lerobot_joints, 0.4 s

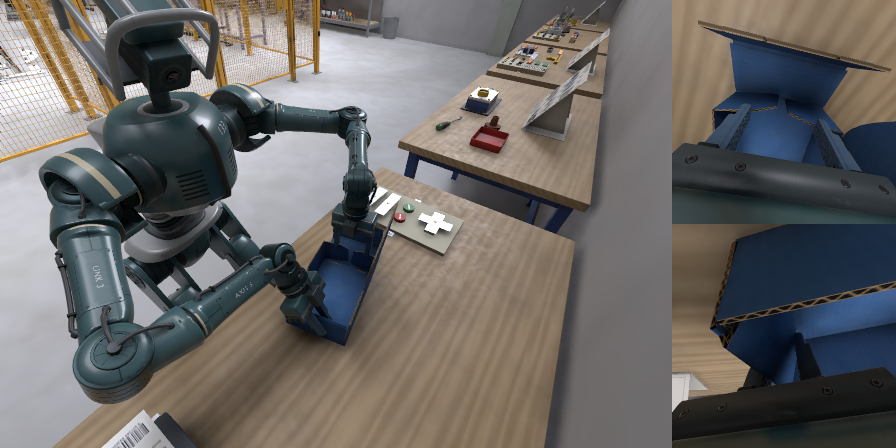R joints 76 36 -97 116 41 -78 84, 473 -100 41, 53 1 -85, -6 100 -2, 26. L joints 85 36 -90 103 84 -88 -20, 446 125 86, 1 1 -100, 100 4 1, 80. Torso joints 335. Base. Camera 632 -442 697, -29 69 -67, 90 43 5
{"right_j1.pos": 76.2, "right_j2.pos": 35.6, "right_j3.pos": -96.8, "right_j4.pos": 116.0, "right_j5.pos": 41.1, "right_j6.pos": -78.3, "right_j7.pos": 84.3, "right_grip.pos": 23, "left_j1.pos": 84.7, "left_j2.pos": 35.7, "left_j3.pos": -90.1, "left_j4.pos": 103.1, "left_j5.pos": 84.3, "left_j6.pos": -88.0, "left_j7.pos": -19.9, "left_grip.pos": 72, "t1.pos": 335.3, "forward.pos": 0.0, "left.pos": 0.0, "turn_left.pos": 0.0}

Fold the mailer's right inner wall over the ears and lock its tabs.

{"right_j1.pos": 74.8, "right_j2.pos": 36.3, "right_j3.pos": -97.7, "right_j4.pos": 115.0, "right_j5.pos": 39.5, "right_j6.pos": -76.8, "right_j7.pos": 84.2, "right_grip.pos": 0, "left_j1.pos": 84.0, "left_j2.pos": 35.4, "left_j3.pos": -90.6, "left_j4.pos": 102.0, "left_j5.pos": 84.7, "left_j6.pos": -87.8, "left_j7.pos": -20.8, "left_grip.pos": 73, "t1.pos": 334.2, "forward.pos": 0.1, "left.pos": 0.1, "turn_left.pos": 0.0}
